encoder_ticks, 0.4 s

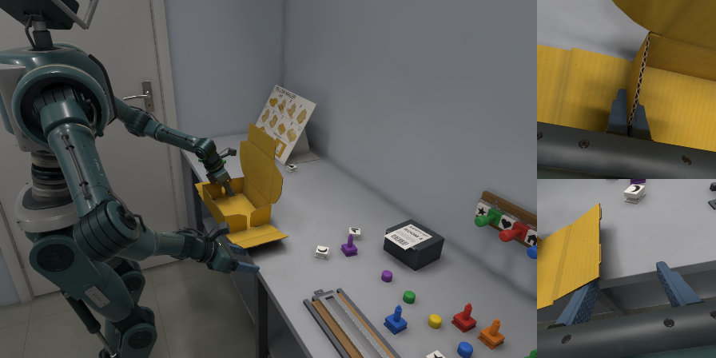R joints 12 64 -69 105 -40 -43 -69, 420 -325 784, 85 -1 -52, -1 -100 0, 75. L joints 41 21 -69 82 25 -70 -121, 515 83 778, 41 -1 -91, -1 -100 0, 2. Torso joints 457. Base. Camera 108 -1113 1456, 38 81 -44, 90 -43 0
2190,2772,1268,3245,1589,1555,1268,75,2520,2283,1259,2981,2338,1247,676,2,457,0,0,2048

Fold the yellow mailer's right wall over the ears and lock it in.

2295,2845,1263,3418,1911,1510,1060,75,2514,2277,1252,2956,2333,1265,671,0,456,0,0,2048
